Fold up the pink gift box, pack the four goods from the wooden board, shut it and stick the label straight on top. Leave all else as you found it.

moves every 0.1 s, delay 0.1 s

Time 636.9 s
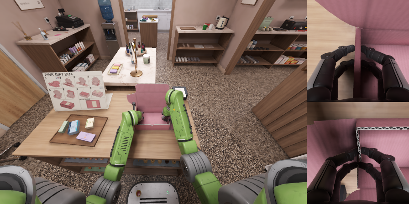C547 R522655356500598518400500498000t518498644i518512645m482506643r482493643e538622275 L465658365500577564600500501010t518512646i518487646m482487645r482514643e448636254

L499493500495500500500t500510500i500490500m500490501r500511502
L500490502489500500500t500512500m500490501r500512502
L500493501491500500500t500512500m500492502r500512503
L500497500t500504500m500497501r500509502
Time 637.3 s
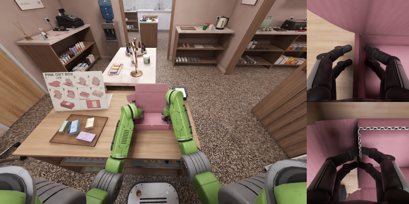C547 R522655356500598518400500498000t518498644i518513646m482506643r482493643e538622275 L465655366500583556600500500029t518523646i518478646m482478645r482526645e450633260

Lt500500501r500506502
L500500499
hold
hold
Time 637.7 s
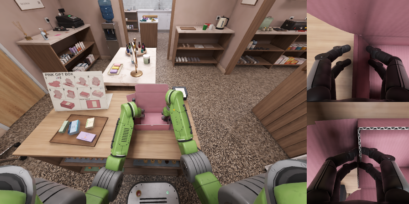C547 R522655356500598518400500498000t518498644i518513646m482506643r482493643e538622275 L465655366500584555600500500032t518525647i518476647m482477646r482533647e450632262

Lr500499500
L500501499r500498499
Lr500497499
Lr500496499
hold
Lr500496499
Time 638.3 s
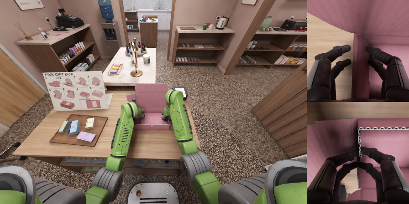C547 R522655356500598518400500498000t518498644i518513646m482506643r482493643e538622275 L465655366500584555600500501032t518524647i518476647m482477646r482532647e450632262

L502502499t500494500i500505500m500504500r500499500
L505506499r500501500
L505507500t500494500i500505500m500504500r500501500
L501504500t500501500i500505500m500504500
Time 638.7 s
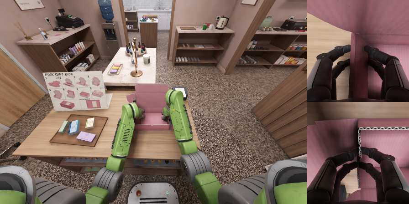C547 R522655356500598518400500498000t518498644i518513646m482506643r482493643e538622275 L466657366500584555600500501024t518520647i518480647m482480646r482532647e450633262

L498502499t500496499i500506498m500505499r500494499
L498501499t500486495i500519492m500518493r500479495
L499501499t500476489i500529485m500528486r500467488
Lt500476488i500531484m500530484r500469487
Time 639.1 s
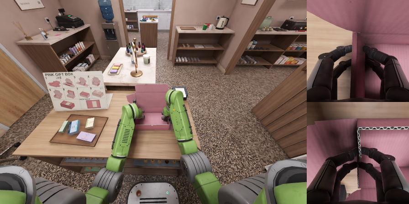C547 R522655356500598518400500498000t518498644i518512645m482506643r482493643e538622275 L466658366499584555600500501011t518514645i518487644m482487644r482520644e450633261

Lt501479490i500525488m500524488r500479491
L501497499r500484493
hold
L501498500t500480489r500483492
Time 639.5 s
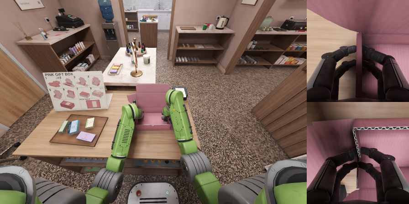C547 R522655356500598518400500498000t518498644i518512645m482506643r482493644e538622275 L466658366499584554600500500003t518511645i518492643m482492643r482511642e450633261

hold
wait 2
L501498498507500503500t500484492i500519491m500518491r500488494
L501498497513500505500t500487494i500515494m500514494r500492496
L501498495516500504500t500489495i500512495m500510496r500495498
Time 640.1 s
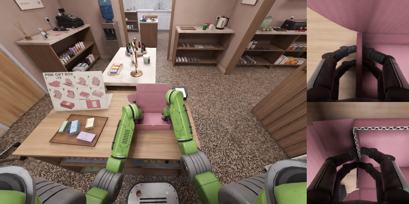C547 R522655356500598518400500498000t518498644i518512645m482506643r482493643e538622274 L466658366498582558600502500003t518511645i518491644m482492643r482511642e450634259

L501498496517500503500t500491496i500511495m500508498r500496499
L501502496516501501500i500510495m500506499r500498500
L502506497513501500500t500492496i500509495m500505499r500498500
L502510498509501500500t500493497i500510495m500504499r500499500
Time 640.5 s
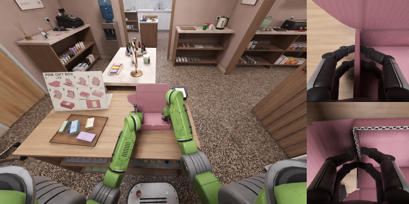C547 R522655356500598518400500498000t518498644i518512645m482506643r482493643e538622275 L465657365495567574600507501005t518510645i518490646m482491644r482512642e447639248

L501517498t501494497
L500522498t501495498m500507497r500501501
L500526498i500511495
L500525497t500496498i500510495r500501501
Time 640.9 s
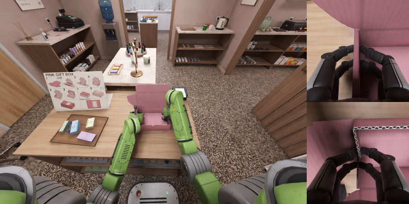C547 R522655357500598518400500498000t518498644i518512645m482506643r482493643e538622275 L466658366496565575600507500005t518509645i518488646m482490644r482513642e447639248

hold
L499526496
L499526496m500506497
L499527496
L500530496505497496500
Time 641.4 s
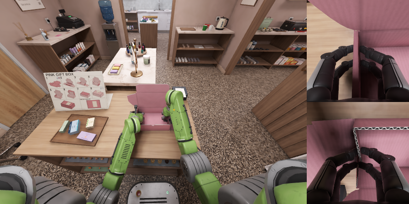C547 R522655357500598518400500498000t518498644i518512645m482506643r482492643e538622276 L466657367496565576600508498006t518509645i518488646m482490644r482514643e447639249

L500533496505497495500m500506498r500501500
hold
hold
hold
L498526496498496496500t500498499i500505498m500504499
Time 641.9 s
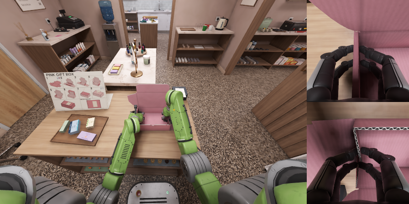C547 R522655357500598518400500498000t518498644i518512645m482506643r482492644e538622277 L466657367498564577600507498006t518509644i518487646m482489644r482514643e447639249

L497518498492496495500t500501500i500501500m500501500
L496507501491497496500i500499500m500499500r500501500
L496494504494499498500t500501500i500497500m500499499r500502500
L498492503497500498500t500501499i500497500m500498499r500503500
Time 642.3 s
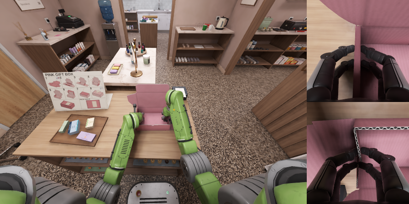C547 R522655356500598518400500498000t518498644i518512645m482506643r482492643e538622275 L466659365498575566600501501008t518511645i518488646m482488645r482515643e448637253

L499494501499500499500t500502499i500496500m500498499r500503500
L499493500495500500500t500509501i500492501m500492501r500509502
L499490501490500500500t500511501i500492501m500491502
L500493501491500500500t500511502r500508503
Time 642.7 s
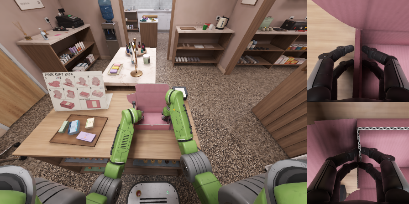C547 R522655356500598518400500498000t518498644i518513646m482506643r482493643e538622275 L465657365500579561600500501018t518516645i518483646m482485644r482519644e449635257

L501497500t500504501m500496501r500505502
Li500498500r500504501
Lt500498500r500503501
Lm500499500
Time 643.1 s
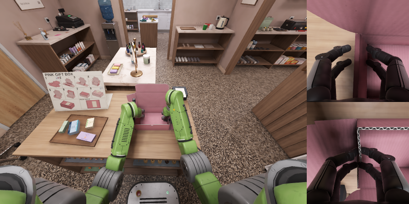C547 R522655356500598518400500498000t518498644i518513646m482506643r482492643e538622275 L465655366500584554600500501032t518525647i518477646m482477646r482528647e450632262

hold
Lr500499500
L500501499t500497500i500503500m500503500
L503505499t500495500i500505500m500504500r500499499
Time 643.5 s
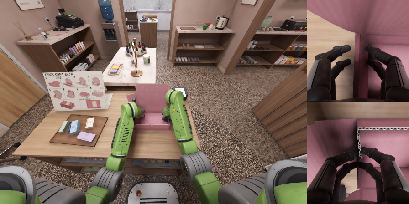C547 R522655356500598518400500498000t518498644i518513646m482506643r482493643e538622275 L465655366500584554600500501032t518524647i518476646m482477646r482530647e450632262

L506508500t500495500
L503505500t500501500i500505500m500504500
L499501499i500504500m500504500
L497500499i500499500m500504500
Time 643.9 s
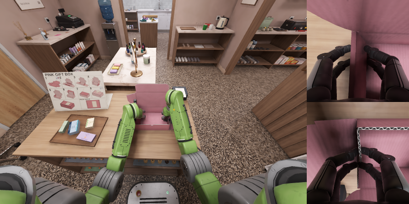C547 R522655356500598518400500498000t518498644i518513646m482506643r482493643e538622275 L467657366499584554600500501024t518521647i518481647m482481646r482529646e450633262

L497500499m500504500
Li500498500m500504500
Lm500504500
Lm500501500
Lt500489497i500514496m500513495r500486497
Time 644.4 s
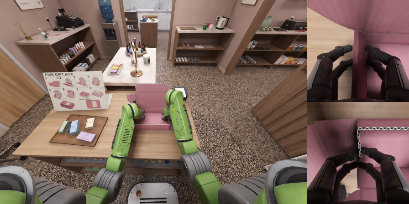C547 R522655356500598518400500498000t518498644i518513646m482506643r482493643e538622275 L466657366500584554600500501027t518523647i518480647m482485647r482530646e450633262

L500499500t500480492i500527488m500525487r500472491
Lt500475488i500533482m500533480r500465485
Lt500482491i500523487m500528483r500476489
Lt500481491i500522489m500528484r500479491
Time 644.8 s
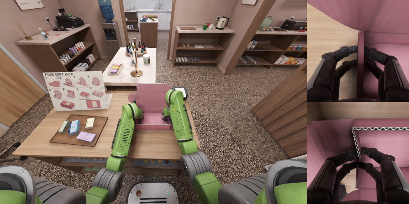C547 R522655356500598518400500498000t518498644i518512645m482506643r482492643e538622275 L465658366499584554600500501004t518513644i518494642m482493643r482513642e450633262

Li500521489
hold
L502499499501500500500t500483493i500519491m500524487r500482492
L502498498504500502500t500487495i500514494m500520490r500487494
L502498497507500504500t500490496i500511495m500517492r500490496
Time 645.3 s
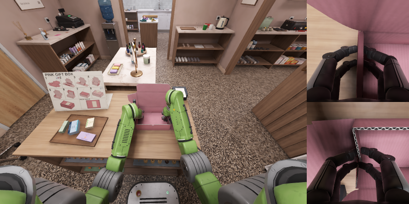C547 R522655356500598518400500498000t518498644i518512645m482506643r482492643e538622275 L466658366499583555600501500004t518513645i518493643m482493644r482513643e450633262

L502498497508500505500t500491497i500509496m500514494r500492497
L502498498510500505500t500493497i500508496m500512495r500494498
L502498497513501504500t500494497i500508496m500511496r500495498
L501500496515501503500i500508496m500510496
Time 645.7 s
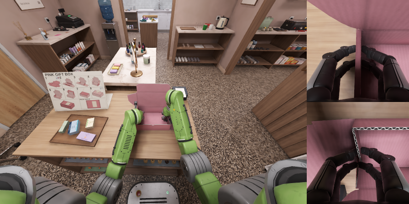C547 R522655356500598518400500498000t518498644i518512645m482506643r482492643e538622275 L466657365493576565600508501005t518513645i518492645m482493644r482514643e450635256

L501503496515501502500t500495498i500507496r500496498
L501506497513501500500t500496499m500509497
L502510498508501500500t500497499m500508497
L501517498t500496498m500509496r500497500
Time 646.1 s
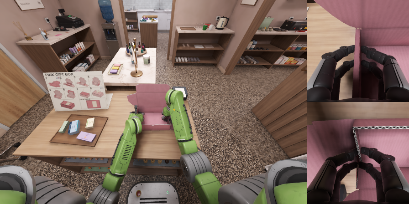C547 R522655356500598518400500498000t518498644i518513646m482506643r482493643e538622275 L466657365492564577599510501006t518512645i518490645m482493645r482514643e447639248

L501522498504501500500i500508496r500498500
L500525498m500509496
L500525498
hold
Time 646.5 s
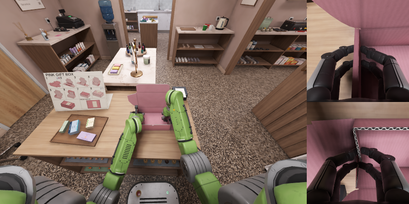C547 R522655357500598518400500498000t518498644i518512645m482506643r482492643e538622276 L466658366493565576599511499006t518511644i518489645m482493645r482514643e447639249

Lr500498500
hold
L499526497t500498499
L500529497505498496500
L501532497505498495500
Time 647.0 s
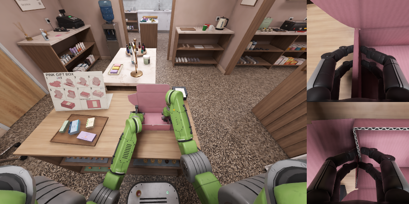C547 R522655357500598518400500498000t518498644i518512646m482506643r482492644e538622276 L466658367494565576599512498006t518511644i518489645m482493645r482514643e447639250

hold
L500533496
Li500509496
hold
L499533496t500495498i500514494m500514494r500494498
L498533496t500487494i500524487m500525486r500483492
L497533496t500483491i500530482m500530481r500477488
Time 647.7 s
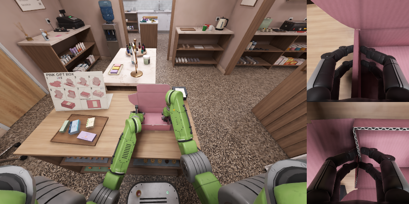C547 R522655357500598518400500498000t518498644i518512646m482506643r482492644e538622277 L467657367495564576599510498005t518510644i518489645m482492645r482513643e447639250

Li500530482m500530481r500477488
hold
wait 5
Rt500488503i500507500m500492497r500510497
Rt500486502i500507499m500490497
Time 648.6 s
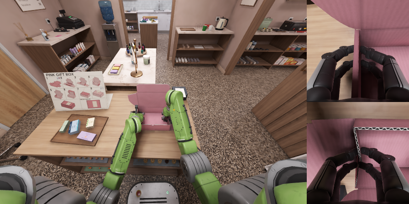C547 R522655357500598518400500498000t518498644i518513646m482506643r482492644e537622277 L466657367495564577599511498004t518510644i518490645m482493644r482512643e447639250

Rt500487501
Rt500486501i500508500m500489496r500511496
Rt500483501i500510501m500487493r500513494
Rt500482501i500511501
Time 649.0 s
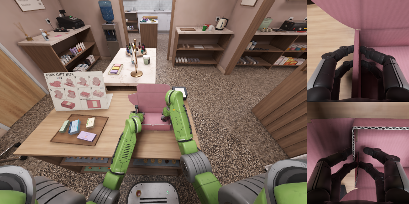C547 R522655357500598518400500498025t518480646i518521645m482507644r482492644e537622277 L466657367495564577599511498004t518510644i518490645m482493644r482513643e447639250

Rt500487500i500511500
Ri500509500
hold
hold
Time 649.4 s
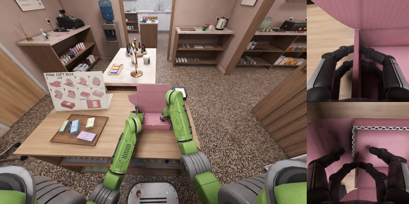C547 R522655357500598518400500498053t518464646i518533645m482506644r482493644e537622277 L466657367495564577599511498004t518510644i518490645m482493644r482513643e447639250

hold
L498525496504498495500t501486493i500526485m500527484r500481491
L499518497t501490495i500520489m500521488r500487494
L500510497505499495500t500493496i500516492m500517491r500491496
